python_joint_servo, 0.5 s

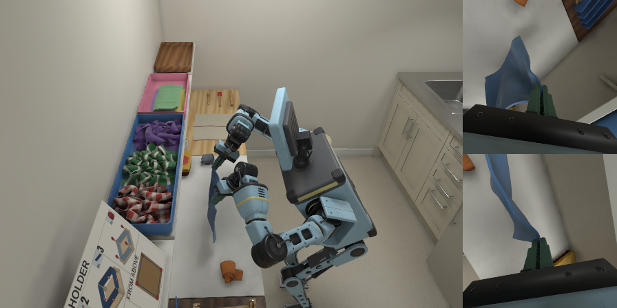R joints 143 30 -76 111 82 -93 -3, 519 -73 322, 56 13 -82, 83 -13 55, 3. L joints 140 39 -72 116 81 -99 -167, 522 147 321, 58 -5 -82, 73 49 48, 3. Torso joints 315. Base. Camera 520 1128 1348, -5 -78 -62, -100 5 2
right.servo_j([2.501, 0.521, -1.327, 1.944, 1.435, -1.625, -0.058])
right.gripper.move(0.003)
left.servo_j([2.443, 0.680, -1.252, 2.018, 1.408, -1.724, -2.915])
left.gripper.move(0.003)
torso.move(0.315)
base.move(0.000, 0.000, 0.000)

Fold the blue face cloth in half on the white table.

right.servo_j([2.512, 0.514, -1.336, 1.946, 1.419, -1.637, -0.074])
right.gripper.move(0.004)
left.servo_j([2.442, 0.681, -1.258, 2.022, 1.396, -1.726, -2.920])
left.gripper.move(0.005)
